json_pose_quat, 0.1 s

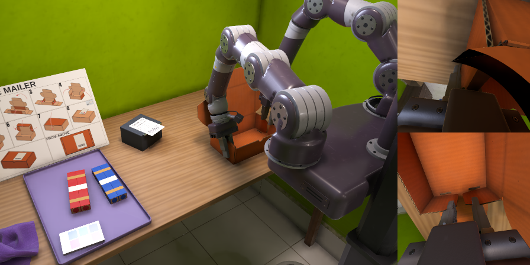R 456 -133 82, 7 0 -100, 100 4 7, 32. L 409 90 30, -44 -2 -90, 2 -100 1, 14. Base. Camera -356 729 790, 69 -46 -56, -54 -84 2
{"right": {"position": [0.456, -0.133, 0.082], "rotation": [0.024, 0.693, 0.720, 0.024], "gripper": 0.032}, "left": {"position": [0.409, 0.090, 0.030], "rotation": [0.006, 0.974, 0.008, -0.228], "gripper": 0.014}, "base": [0.000, 0.000, 0.000]}

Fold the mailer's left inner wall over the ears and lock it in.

{"right": {"position": [0.454, -0.133, 0.074], "rotation": [0.019, 0.694, 0.719, 0.020], "gripper": 0.033}, "left": {"position": [0.405, 0.090, 0.020], "rotation": [0.009, 0.972, 0.008, -0.234], "gripper": 0.012}}
